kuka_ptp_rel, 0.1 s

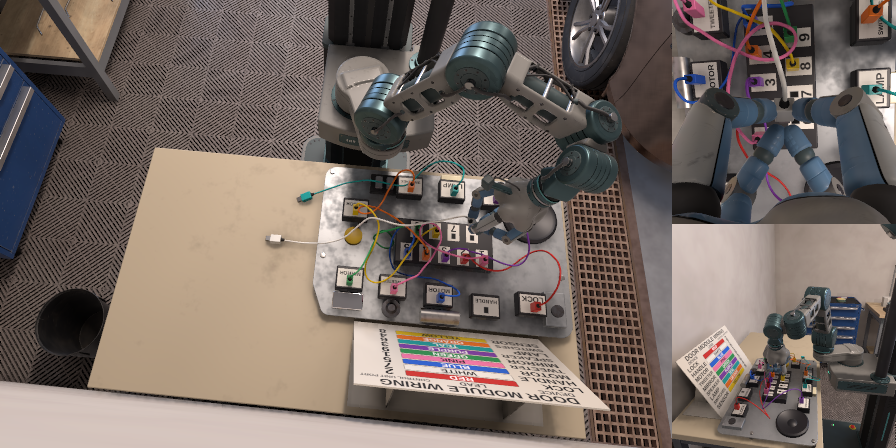R joints -20 -49 25 89 71 79 -131, 425 284 160, 4 -39 -92, -66 68 -32, 12, tips 0 -21 156, 23 0 156, 0 10 150, -9 0 151. Torso joints 593. Base. Camera 830 6 1074, -38 -3 -93, -11 99 1

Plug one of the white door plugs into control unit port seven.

PTP_REL {A1 -3.00, A2 3.35, A3 2.22, A4 -0.53, A5 -0.01, A6 -0.27, A7 -0.83}
GRIP(0.0)
